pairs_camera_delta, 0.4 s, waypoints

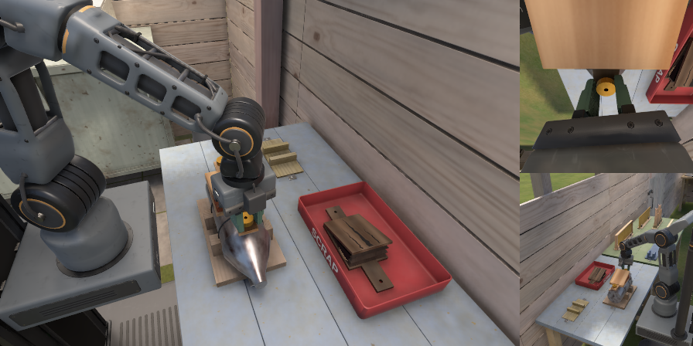R -25 82 527, 2 77 64, 87 -33 37, 27. Camera 564, -1 -77 -64

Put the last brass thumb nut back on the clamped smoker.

position x=-2 y=-1 z=+1 rotation rx=+1.1 ry=+39.8 rz=+33.7 grip=-27
